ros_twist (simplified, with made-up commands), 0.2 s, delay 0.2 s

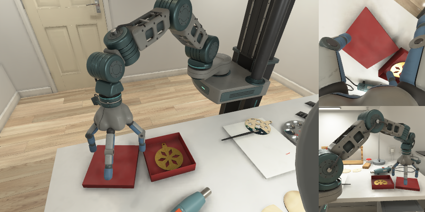R 626 375 840, 4 13 -99, -96 27 -1, 136, tips 0 -78 158, 124 0 138, 0 77 158, -124 0 138. Camera 604 783 1287, -22 -77 -59, -96 28 -1

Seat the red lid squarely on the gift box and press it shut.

twist: {linear: {x: 0.028, y: 0.001, z: -0.016}, angular: {x: 0.00, y: 0.00, z: -0.04}}
gripper: {position: 0.137}
thumb: {thumb_x: 0.000, thumb_y: -0.028, thumb_z: 0.006}
index: {index_x: 0.000, index_y: 0.000, index_z: 0.000}
middle: {middle_x: 0.000, middle_y: 0.028, middle_z: 0.005}
ring: {ring_x: 0.001, ring_y: 0.000, ring_z: 0.005}
